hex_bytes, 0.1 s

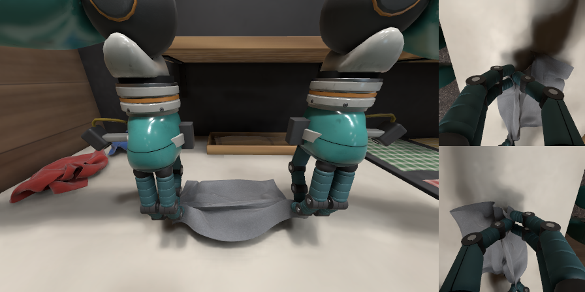R 131 177 171, 0 100 0, 0 0 -100, 0, tips 0 -7 146, 12 5 146, -12 4 147. L -73 181 166, 0 100 0, -1 0 100, 0, tips 0 10 146, 12 -4 148, -12 -4 147. Base. Head 0 25. Camera 246, 0 42 91, 100 0 0

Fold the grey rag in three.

7FD7BA8058127FD7FEFFF8008008008008008008008008008008368047E5800800FFF800800800800800800800800800800800800800800
